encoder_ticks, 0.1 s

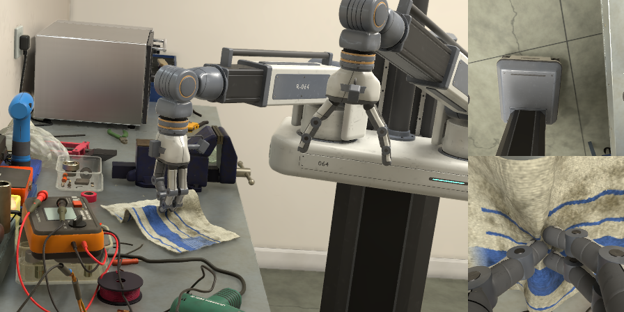R joints 33 93 90 0 -93 -79, 481 -448 947, 1 0 -100, 69 72 0, 0, tips 0 -7 145, 12 6 146, -12 5 147. L joints -29 110 186 0 -110 119, 549 -109 1123, 0 0 -100, 0 -100 0, 126, tips 0 75 145, 12 -74 147, -12 -74 147. Torso joints 653. Camera 1917 -73 1456, -95 -16 -26, -19 98 9
2421,3110,90,2048,993,1146,0,0,-7,145,12,6,146,-12,5,147,1716,3297,186,2047,799,3404,126,0,75,145,12,-74,147,-12,-74,147,653

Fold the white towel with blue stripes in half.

2438,3169,91,2049,933,1130,0,0,1,142,12,-1,144,-12,-2,144,1716,3297,186,2047,799,3404,126,0,75,145,12,-74,147,-12,-74,147,653
